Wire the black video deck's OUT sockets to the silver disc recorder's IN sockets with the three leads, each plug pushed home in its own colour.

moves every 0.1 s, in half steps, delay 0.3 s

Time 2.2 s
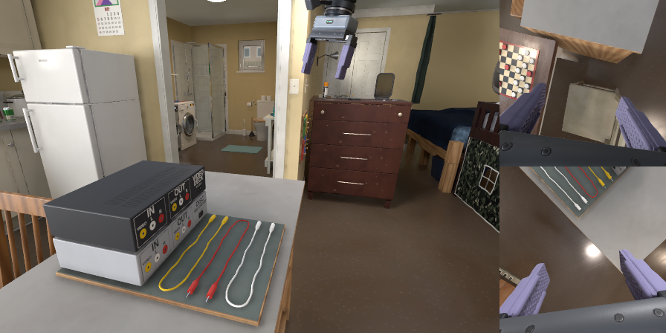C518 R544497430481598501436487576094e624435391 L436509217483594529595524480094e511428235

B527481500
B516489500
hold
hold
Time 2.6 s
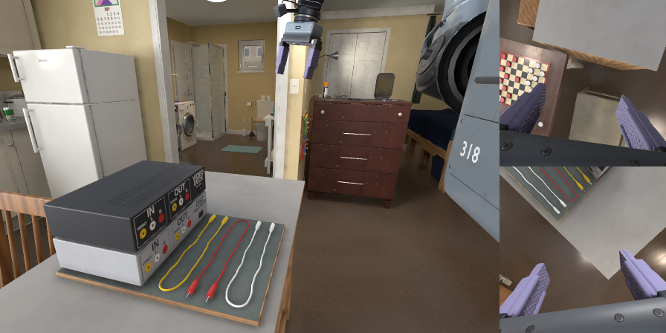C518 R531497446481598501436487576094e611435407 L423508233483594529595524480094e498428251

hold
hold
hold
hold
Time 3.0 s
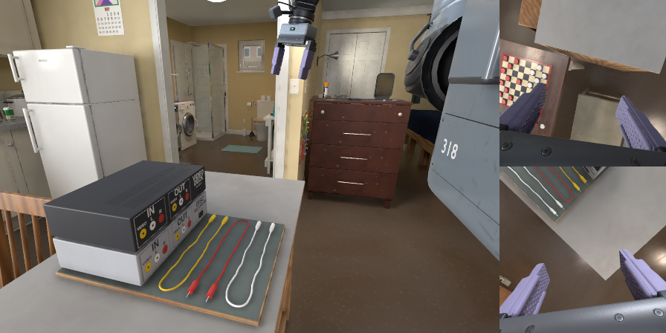C518 R531498447481598501436487576094e610435408 L422509233483594529595523480094e497428252

hold
R501504501
R504512504497502503500
R507524507493504504500
R507534507491504505500
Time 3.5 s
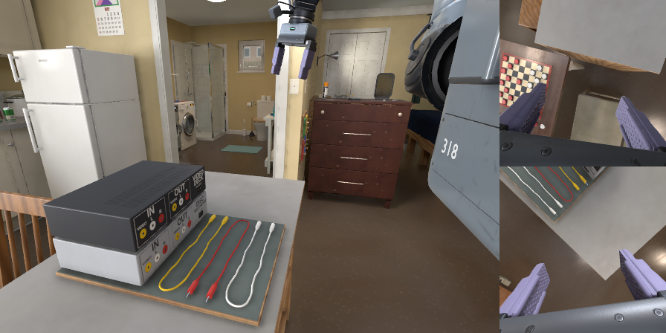C518 R531498447481598501436487576094e610435409 L422509234483594529595523480094e497428252

R507546507490504507500
R505560506487504507500e523554536
R500570503486504508500e521566543
R493580495483502508500e517572545
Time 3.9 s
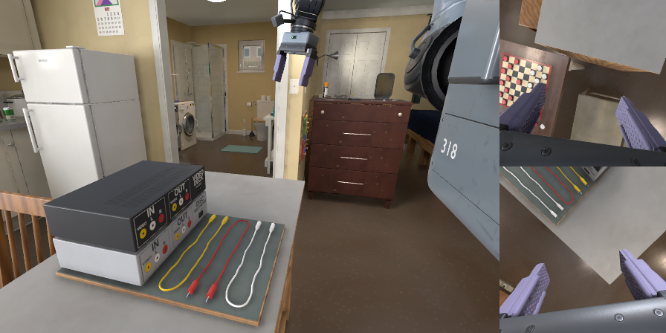C518 R532507449476597494439490579094e614442413 L422509234483594529595523480094e497428252

R484588485480500508500e509578546
R471594472480498508500e502586547
R458598457480496508500e492594548
R446598444480492508500e481598547
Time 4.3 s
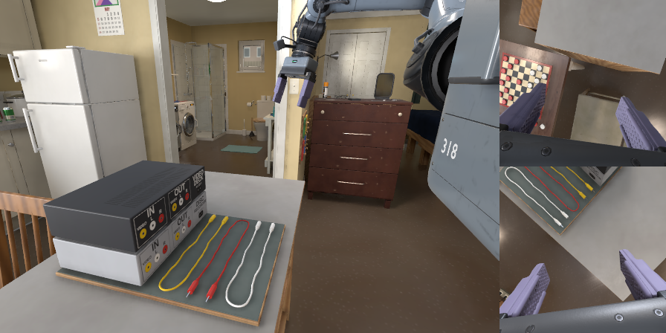C518 R530525447470594481440497580094e617457423 L422509234483594529595523480094e497428252

R435592429480488508500e467596544
R426584413481486506500e450594540
R422574401486482505500e441582536
R421564391488478505500e425574531
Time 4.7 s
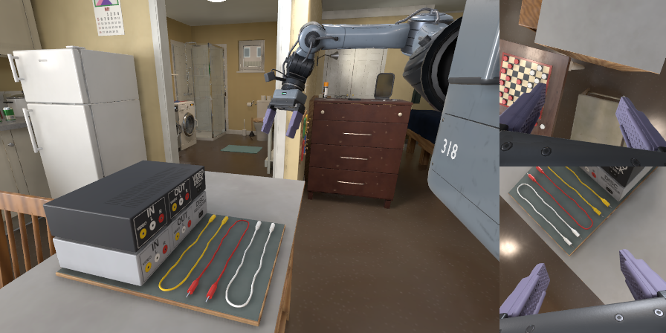C518 R519544435467588467436505576094e613478433 L422509234483594529595523480094e497428252

R424552385491476505500
R427540382494474505500e413554518
R435534383497474503500e406540510
R444522386501474504500e406526505
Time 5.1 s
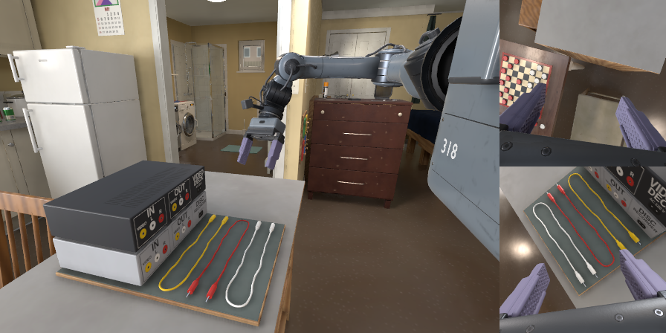C518 R500559409471583452422509562094e597495440 L422509234483594529595523480094e497428252

R453516393504474504500e409514499
R464514402506476503500e415510494
R472510414508478503500e425502490
R479508427508480503500e433492489
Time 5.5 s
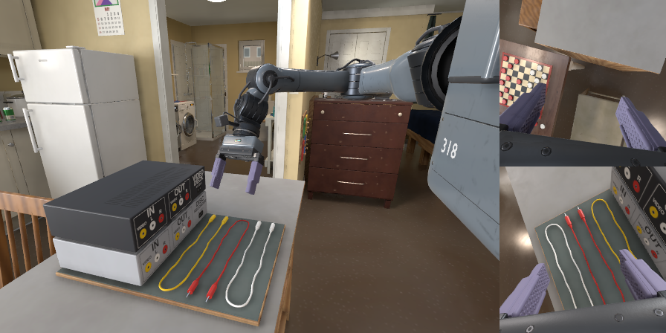C518 R489564387479583448412507548094e576502441 L422509234483594529595523480094e497428252

R483506440508484503500e442490488
R488504451508486503500e451490488
R493504463506488503500e466492490
R497502476504492502500e472494493
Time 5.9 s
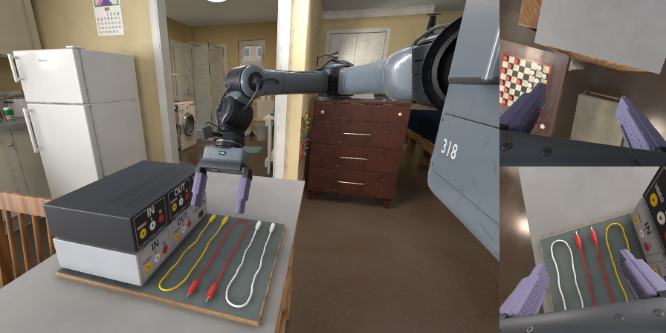C518 R484566370484586451406502534094e560501439 L422509234483594529595523480094e497428252

R499500487
hold
hold
R500500500
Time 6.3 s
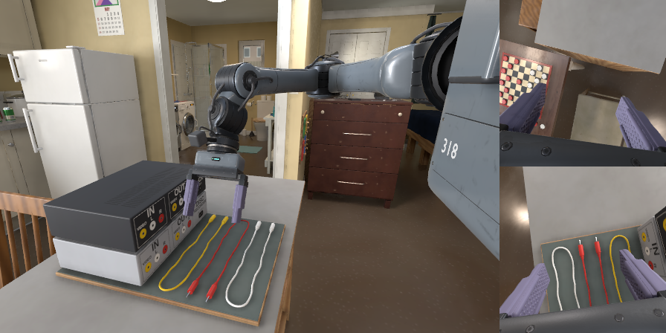C518 R483567364486587453404500528094e554500437 L422509234483594529595523480094e497427252

hold
R499502499
R494516497
R486532494500500500460
R479554492500500500460
R475570490500500500460
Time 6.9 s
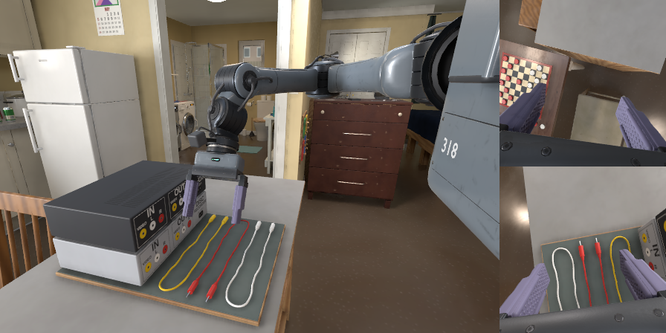C518 R482568364486587453404500528094e553501437 L422509234483594529595523480094e497427252

R476578489
R476576489501500501460
R481562491501500501460
R486544491501500501464
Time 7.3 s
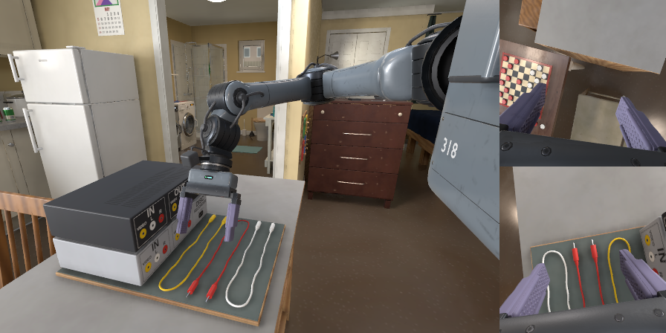C518 R477582362487587453404501528078e547507434 L422509234483594529595523480094e497427252

R492528494
R496520496500500500500
hold
R499502499
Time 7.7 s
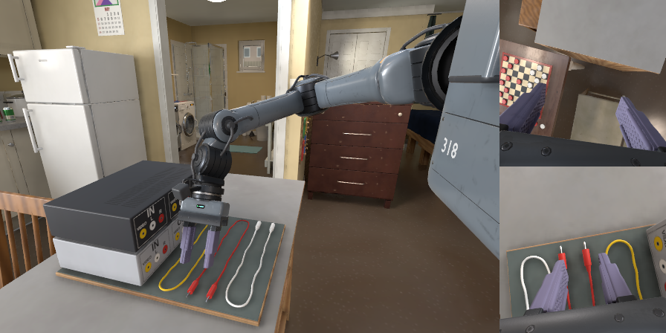C518 R474593360486587454404500528028e543512431 L422509234483594529595523480094e497427252

hold
hold
R496518496500500500492
R493536490
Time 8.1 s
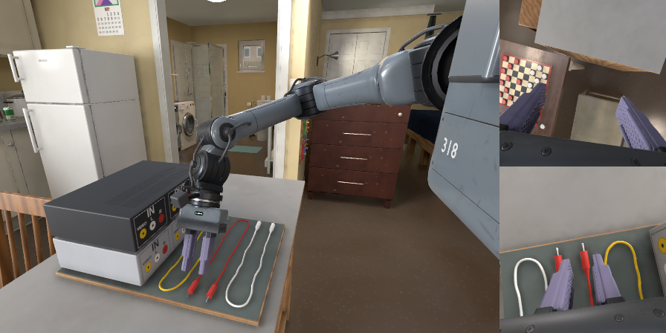C518 R473594359486587453404500528028e543513430 L422509234483594529595523480094e497427252

R496538490
R499528496
R500514500
hold
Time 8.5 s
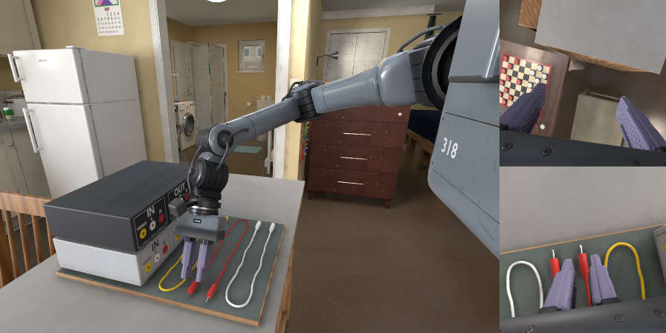C518 R472600358487587453404500528020e541515429 L422509234483594529595523480094e497427252

hold
R500500500500500500480
hold
hold
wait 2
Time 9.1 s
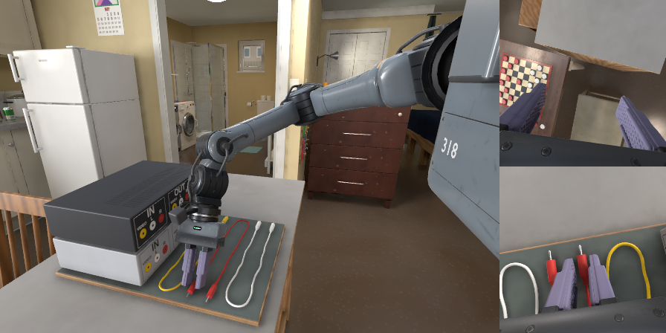C518 R472602358486587453404500528020e541516428 L422509234483594529595523480094e497427252

hold
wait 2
R499490501500508500500
R497482500500516500500
R497480503500524500500e516490512
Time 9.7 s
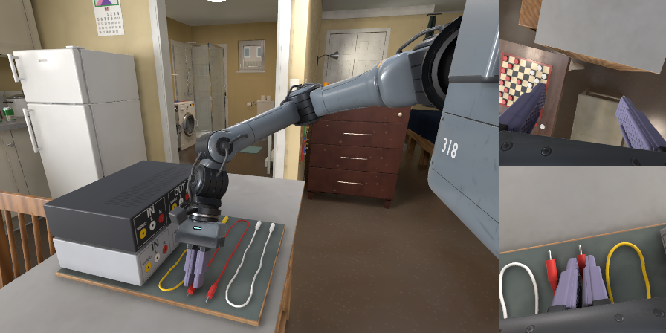C518 R472602358486587454404500529010e541516428 L422509234483594529595523480094e497427252

R496482504499530501500e519492512
R494484505499534501500
R494486508500536500500
R495486510500536500500
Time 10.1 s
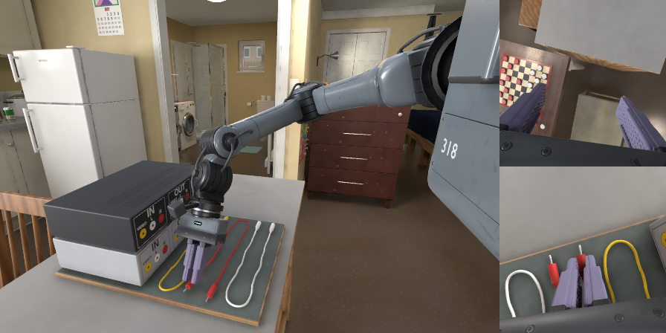C518 R472597358477587457412500547010e544515431 L422509234483594529595523480094e497428252

R494484511500536500500
R494486511500536500500
R494486511500536500500
R495486515500536500500
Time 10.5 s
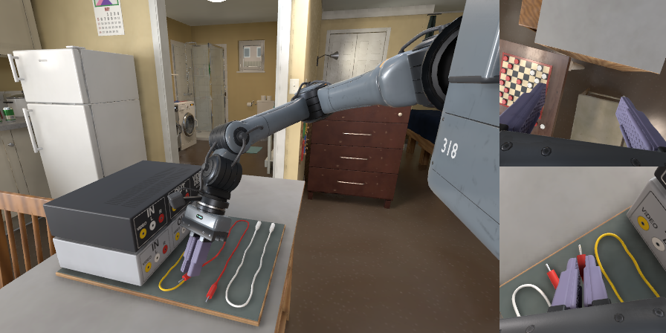C518 R471594360467587464426500567010e548515432 L422509234483594529595523480094e497427252

R494488517500536500500
R494488517500536500500
R494488517500536500500
R495490518501536499500
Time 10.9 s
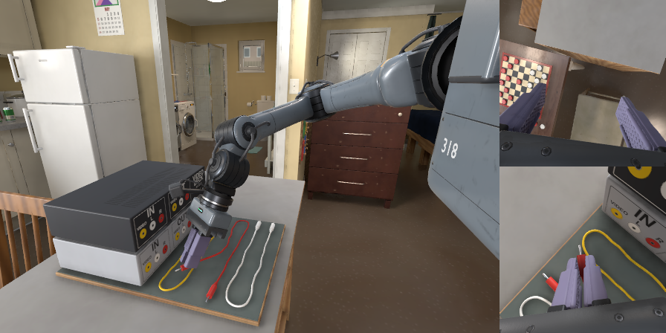C518 R469592363458587474447500585010e550515433 L422509234483594529595523480094e497427252

R495492518501536499500
R494494520500536500500
R495498521500536500500
R495502521500536500500e482498492
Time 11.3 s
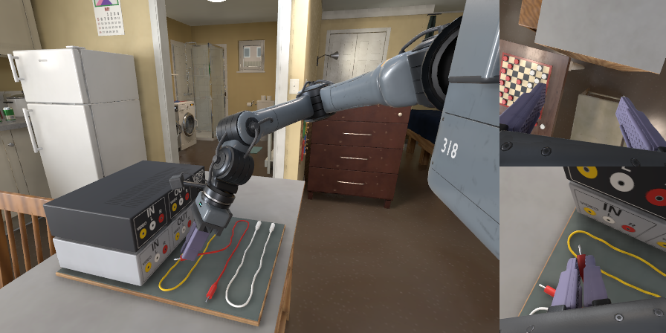C518 R468589367453587486472500596010e549515433 L422509234483594529595523480094e497427252

R494504520500536500500
R492508518500536500500
R494512517501536499500
R494516514501534499500
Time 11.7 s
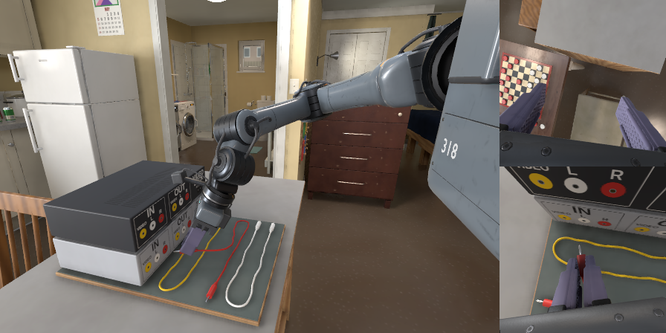C518 R467589372451587499499501600010e545515431 L422509234483594529595523480094e497428252

R492516512500528500500
R490518512500518500500
R488516511501510501500
R488510505
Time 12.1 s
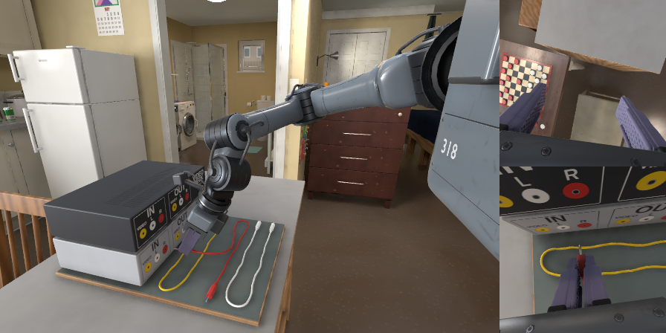C518 R465593376453587512526501597010e540517428 L422509234483594529595523480094e497428252

R491502502500500500500
R494500503
R496500501
R497500500
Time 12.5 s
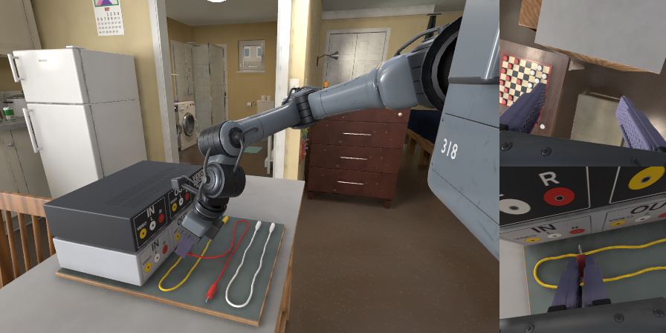C518 R463595377453587514528500596010e539518427 L422509234483594529595523480094e497428252

hold
hold
hold
R491500502
R483500505500500497500
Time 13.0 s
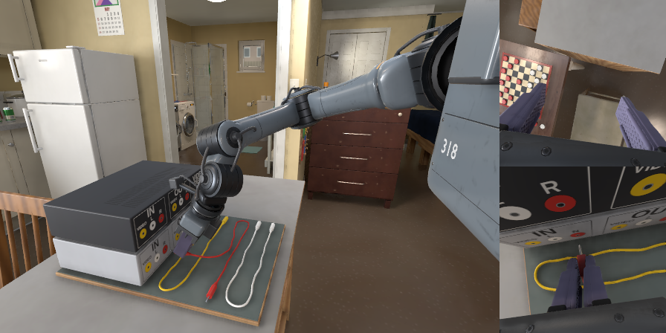C518 R462595377453587514528500596010e538518426 L422509234483594529595523480094e497428252

R484500504
R490500504
R493500504
R491498502
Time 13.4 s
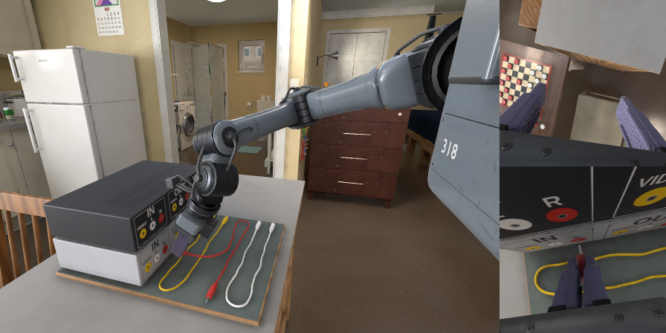C518 R459595378454588514528500596010e537518426 L422509234483594529595524480094e497428252

R490498501500500503500
R491498502
hold
R494498503
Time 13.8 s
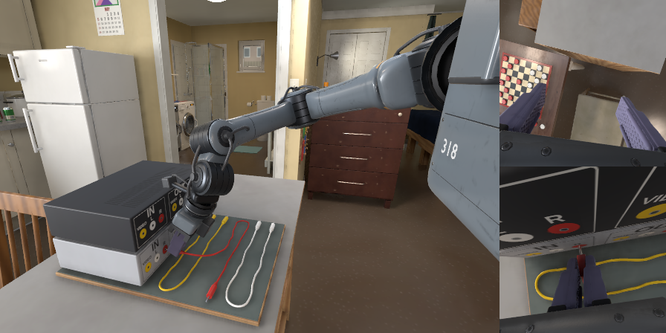C518 R458595378454588514528500596010e537518425 L422509234483594529595523480094e497428252

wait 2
R487498504
R481496506
R481496506501500504500
R480494505
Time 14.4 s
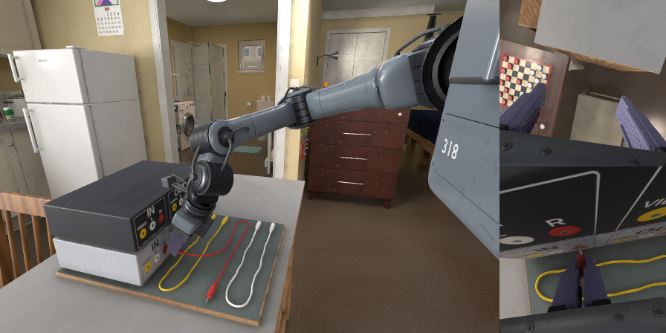C518 R457595378454588513528500596010e536518425 L422509234483594529595523480094e497428252

R477492508503500506500
R474492507
hold
hold
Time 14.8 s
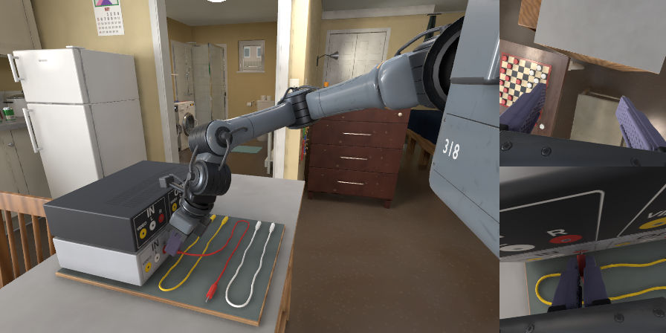C518 R456595379453587514527500596010e536518425 L423509234483594529595523480094e497428252

R487494504
R491498502500502503500
R499500501499502501500
R503500500499500499500
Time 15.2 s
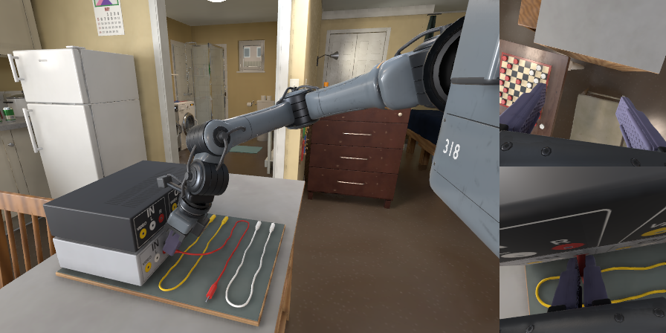C518 R455595379453587514527499596010e535518425 L422509234483594529595523480094e497428252

R504502499
hold
hold
R504502499499500499513
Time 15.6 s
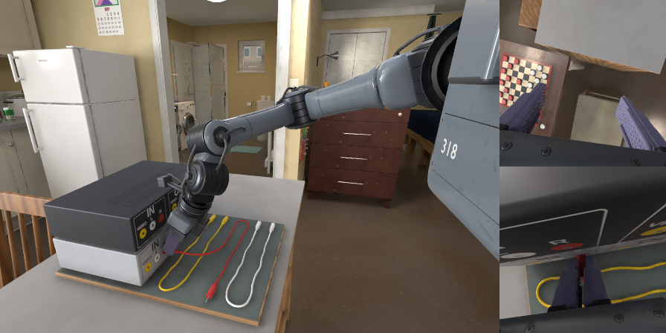C518 R455595379454588513528500596010e536518425 L422509234483594529595524480094e497428252

hold
hold
hold
hold
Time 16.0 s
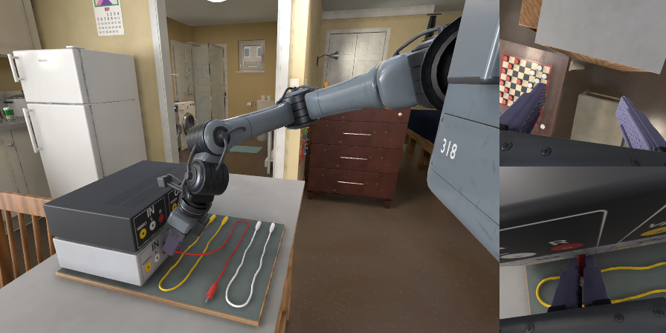C518 R456595379454588513528500596016e536518425 L422509234483594529595524480094e497428252

hold
R501492501500504500500
R507480502500510500500
R511474503501518501500
